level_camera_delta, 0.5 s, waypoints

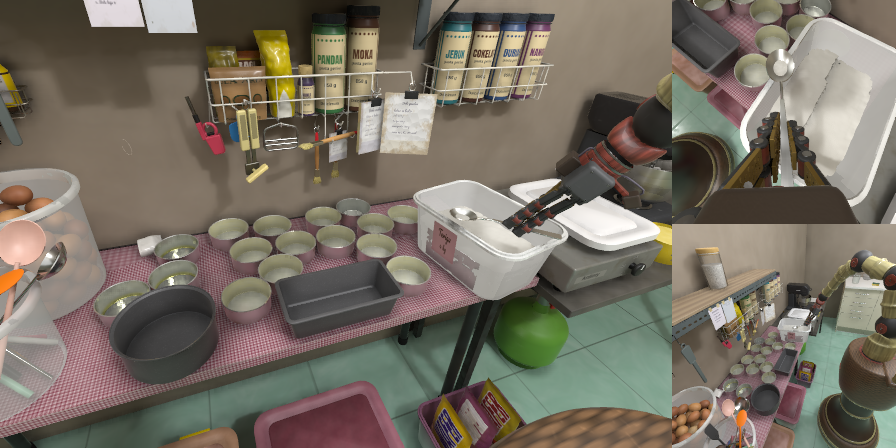R 384 380 606, -42 86 29, 48 -7 88, 9. Camera 1302, 1 54 84, 100 -2 0

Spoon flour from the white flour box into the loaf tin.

R501468496470537468491
